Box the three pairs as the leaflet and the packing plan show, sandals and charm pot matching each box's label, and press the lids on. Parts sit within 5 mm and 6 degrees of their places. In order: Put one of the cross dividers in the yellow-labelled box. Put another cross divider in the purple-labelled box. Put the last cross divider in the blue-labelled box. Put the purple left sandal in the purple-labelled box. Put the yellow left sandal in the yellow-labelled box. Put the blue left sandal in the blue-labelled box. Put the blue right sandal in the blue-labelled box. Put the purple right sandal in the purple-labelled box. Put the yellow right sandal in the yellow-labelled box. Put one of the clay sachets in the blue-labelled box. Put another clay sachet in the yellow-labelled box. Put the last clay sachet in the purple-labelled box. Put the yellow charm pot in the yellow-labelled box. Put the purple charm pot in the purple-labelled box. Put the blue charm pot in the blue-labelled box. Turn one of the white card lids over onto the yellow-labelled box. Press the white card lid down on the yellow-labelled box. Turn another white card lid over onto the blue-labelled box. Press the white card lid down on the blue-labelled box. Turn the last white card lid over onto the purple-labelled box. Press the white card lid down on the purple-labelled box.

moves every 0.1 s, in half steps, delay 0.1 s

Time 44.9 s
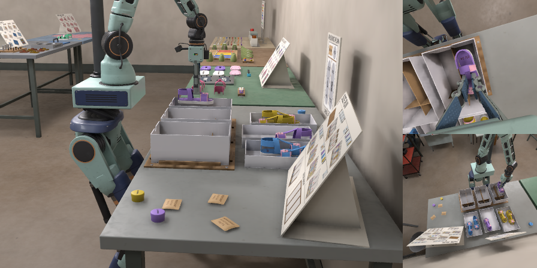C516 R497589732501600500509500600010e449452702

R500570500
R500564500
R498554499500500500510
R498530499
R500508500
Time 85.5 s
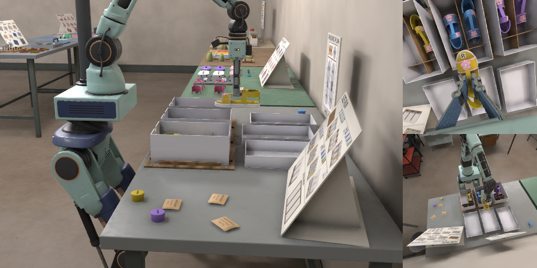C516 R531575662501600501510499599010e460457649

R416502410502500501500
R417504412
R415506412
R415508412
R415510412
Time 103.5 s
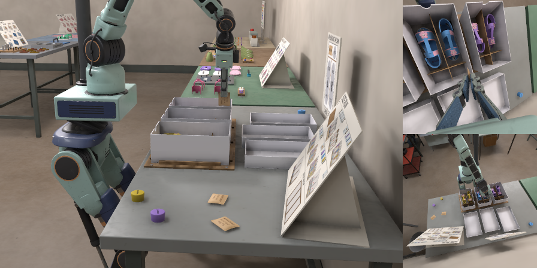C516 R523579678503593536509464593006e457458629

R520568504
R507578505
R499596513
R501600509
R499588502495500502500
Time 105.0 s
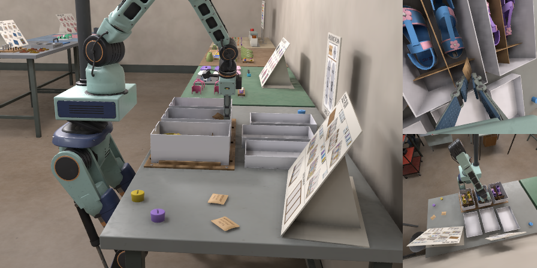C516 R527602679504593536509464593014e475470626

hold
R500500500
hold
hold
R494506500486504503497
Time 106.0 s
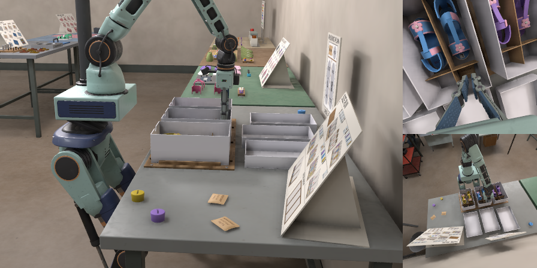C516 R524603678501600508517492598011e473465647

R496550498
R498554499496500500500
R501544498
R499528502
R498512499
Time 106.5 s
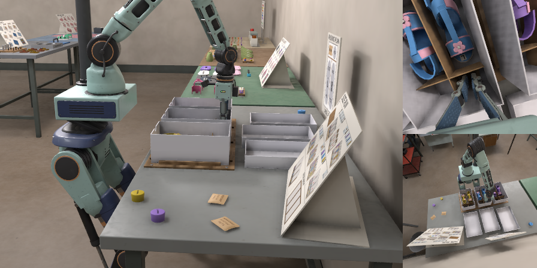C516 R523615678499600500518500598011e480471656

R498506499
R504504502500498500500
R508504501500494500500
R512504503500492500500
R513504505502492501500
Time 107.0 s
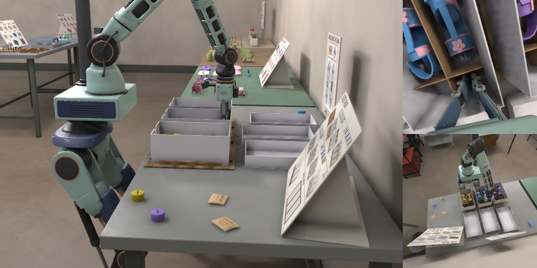C516 R524616678500600500514500599010e481473657

R513504505502492501500
R513504505500492500500
R509504504
R506500502
R504482500e493490486
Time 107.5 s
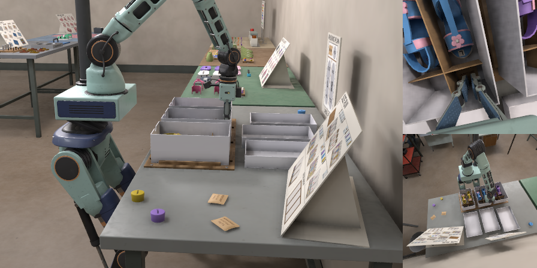C516 R526616679499600500510500600010e482474656

R502460501
R498448499
R497452501
R500472500
hold
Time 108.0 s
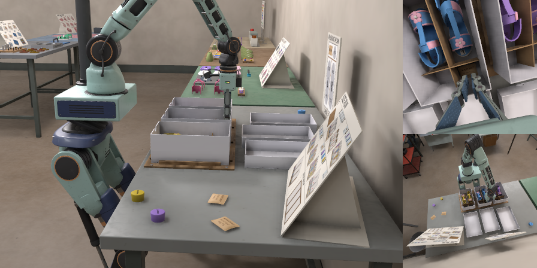C516 R526605679500600500510500600011e477468653

R502500501
hold
hold
hold
R493512497
R484524496
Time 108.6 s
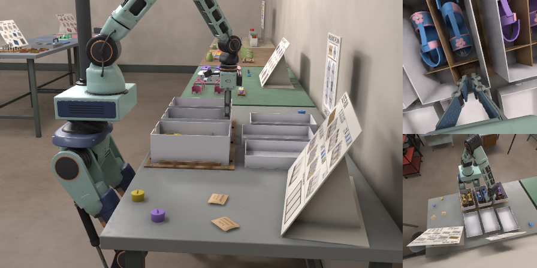C516 R526605679500600500510500600011e476468653

R486538497
R494548498
R501542498
R500526500
R500512500
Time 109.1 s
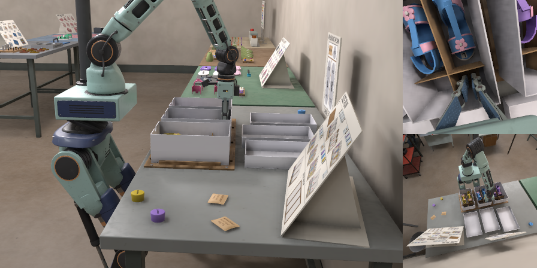C516 R524615678499600500509500600011e481472655

hold
R503504503
R504504506
R507504509
R507504509
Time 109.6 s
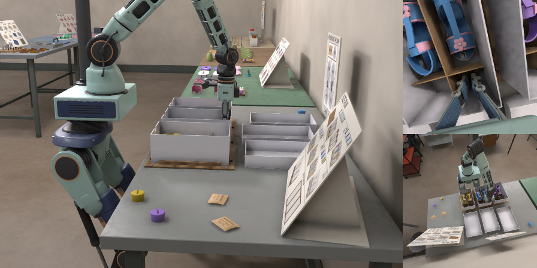C516 R524616678500600500510500600011e482473655

hold
R503500503
R503482503
R501460503
R498450499
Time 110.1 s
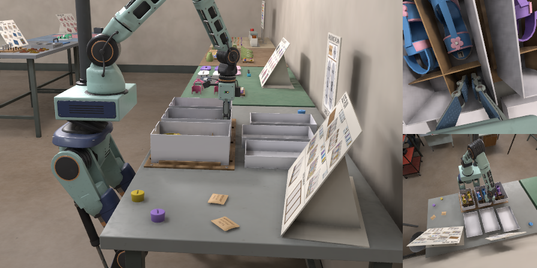C516 R526614680500600500510500600011e481473656

R500452500
R500470500
hold
hold
R498514495
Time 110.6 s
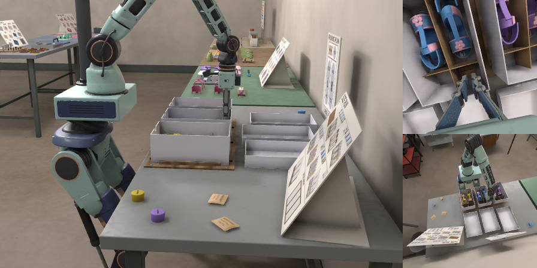C516 R525605679500600500510500600011e476467654

R493526491500498500500
R495540491
R499546497
R500538500
R500526500
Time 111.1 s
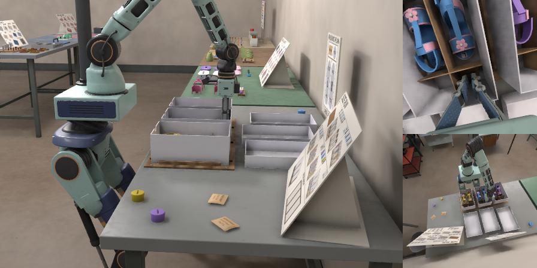C516 R524613678500600500509500600011e480471655

hold
R500506500
R502504505
R504504510
hold
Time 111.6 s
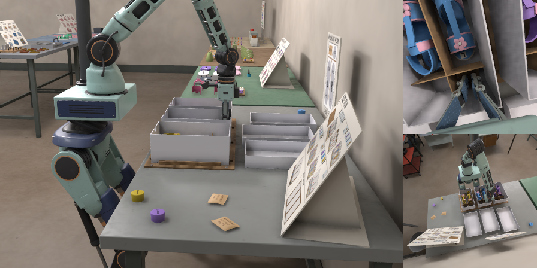C516 R524616678500600500509500600011e482473656

R501502507
R500482504
R501462503
R500448500
R500452500
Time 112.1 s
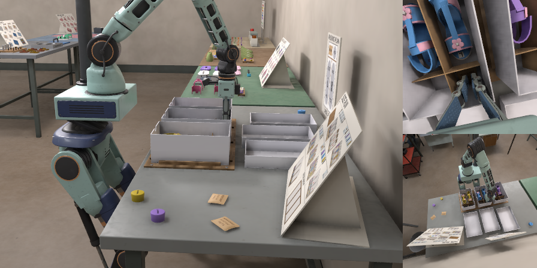C516 R525612680500600500509500600011e479471656

R500470500
hold
hold
hold
R499520497500502500500
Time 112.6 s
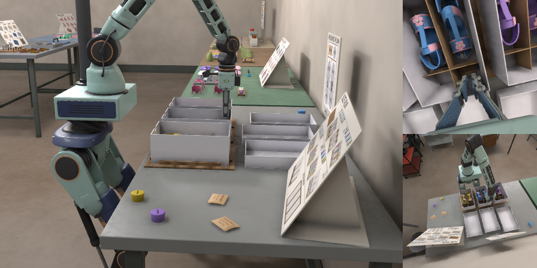C516 R525605680500600500509500600011e475467654

R498540495
R498546495498502499500
R497536497498504499500
R498526499500502500500
R501518498
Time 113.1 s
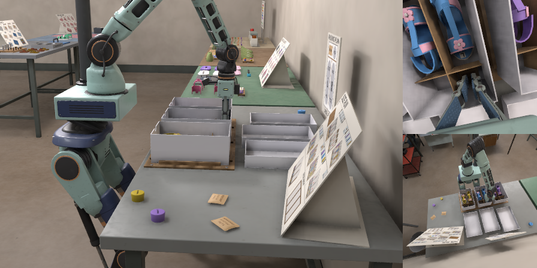C516 R524614679500600500511500599011e480472656

R500510500
hold
R497504503
R493504506500498500500
R490504509
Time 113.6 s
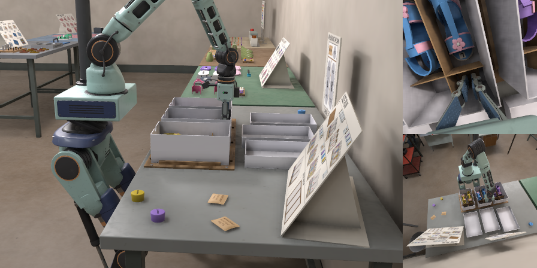C516 R525616679500600500511500599011e481473657

R490504509499498502500
R493504506499498502500
R494500504
R495482502
R497460501
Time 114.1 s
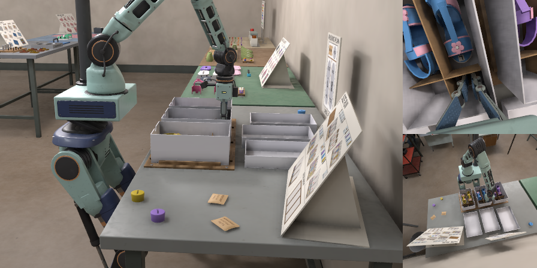C516 R523616680500600500509500600011e481472658

R500448500e473474481
R500452500
R500472500
R500492500
R500500500
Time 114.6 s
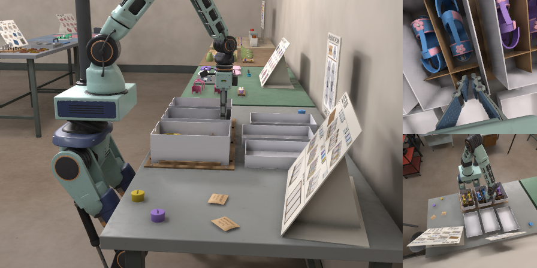C516 R523605680500600500509500600011e474467655

hold
R500494500
R500466500
R501434498
R499414487501502498500
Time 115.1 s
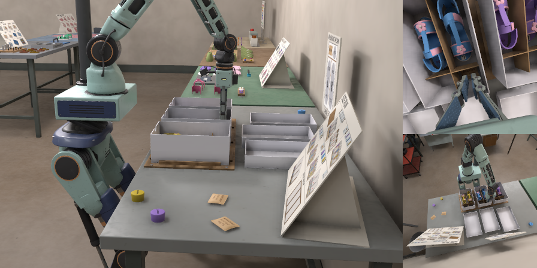C516 R523602680500600500509500600011e473465654

R498416467501504498540
R496448429502510496540
R495484395502516494540
R494500377501520492540
R494500377499520491500
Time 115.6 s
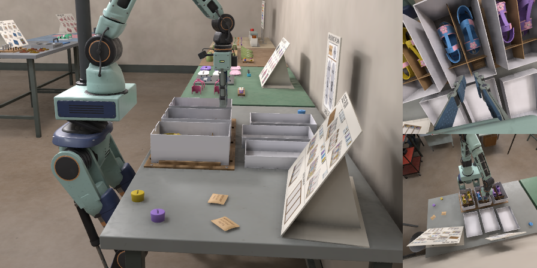C516 R522586665504600501517499599032e458456647

R494500377499520491500
R495500375499518491500
R493500374497518492500
R491500378497518492500
R494500377497520492500
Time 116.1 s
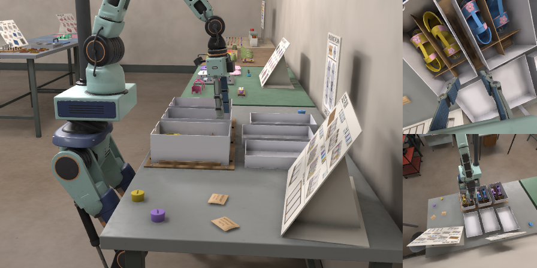C516 R520586631512599499534497594059e450453638

R494500377497520492500
R494502377495518491500
R493502374494518493500
R494500377494518493500
R494502377492518493500
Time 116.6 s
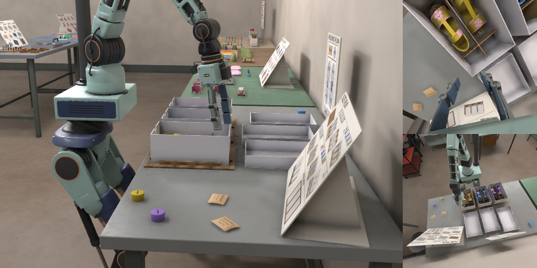C516 R517586593519598493552496586059e449455626

R495506375492518493500e503518450
R494512377494520493500
R492518376492520493500
R493524379492520493500
R493530379491520494500
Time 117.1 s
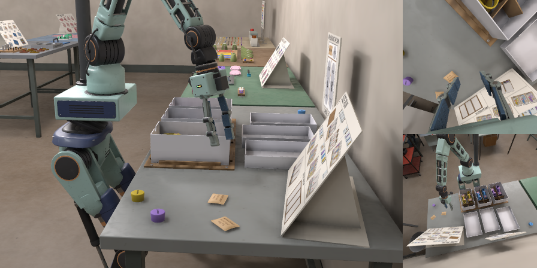C516 R515589559523596484566497575059e451462610

R494536381491518494500
R493540383490520494500
R493544383490520494500
R495548384489518495500
R495548390491518496500
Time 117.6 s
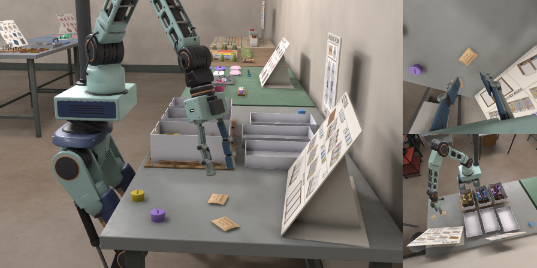C516 R513599529524593473577498563059e456473597

R495542405491516496500
R499532428493512497500
R501518461494508498500
hold
R502498501
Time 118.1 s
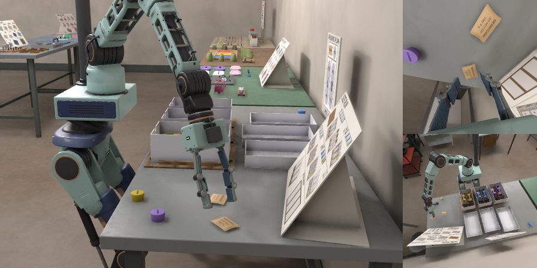C516 R511609506522591465585500553059e461487587

R502498501
hold
R506506500499500502500
R512514498
R512526492
